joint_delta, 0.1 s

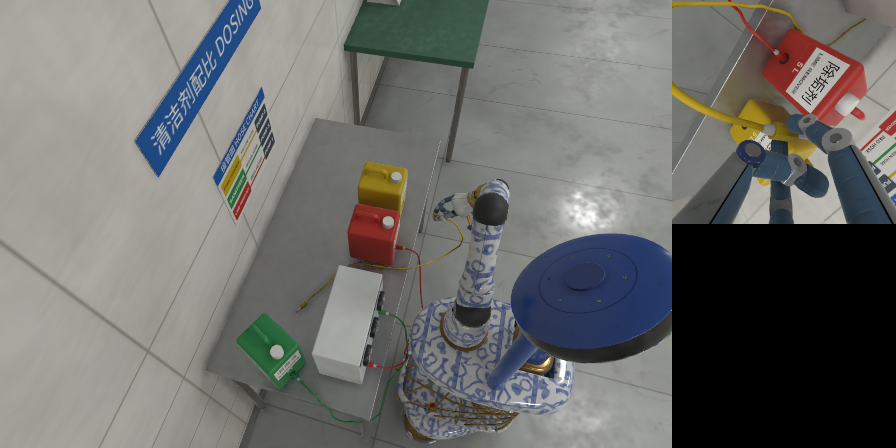R joints 79 24 -15 115 -125 -67 43, 220 -381 1037, 69 10 -72, 71 10 70, 22, tips 0 28 103, 13 4 150, -15 3 150. Torso joints 583. Base. Camera 198 619 2559, 21 -49 -85, -96 -29 -8

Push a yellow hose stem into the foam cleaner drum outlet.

R486539500476509536506485t500500499i485498494m516498494 B500500500
